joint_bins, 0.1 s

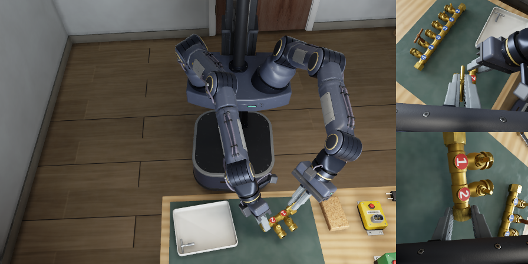R joints -28 80 -42 30 44 56 60, 737 76 863, 35 38 -85, 74 44 51, 28. L joints -4 54 -3 34 9 70 121, 732 147 1015, 37 -44 -82, -81 -58 -6, 6. Torso joints 445. Camera 1146 -65 1941, -58 -7 -81, -6 100 -4

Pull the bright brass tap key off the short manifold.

129 131 129 127 127 127 124 0 128 128 128 128 128 128 128 1 128
